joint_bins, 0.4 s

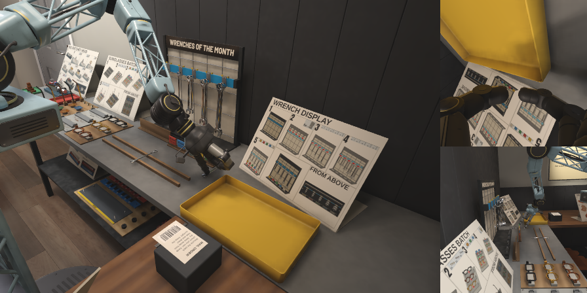R joints -10 69 -50 131 -4 -34 -66, 490 -456 938, 25 -70 -67, 48 69 -54, 14, tips 0 -20 157, 30 130 152, 0 17 160, -30 126 155. Torso joints 653. Camera -171 -827 1437, 75 46 -48, 53 -84 3

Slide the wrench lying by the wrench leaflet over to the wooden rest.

128 129 129 141 131 116 128 24 128 128 128 128 129 127 128 128 128 128 128 128 128
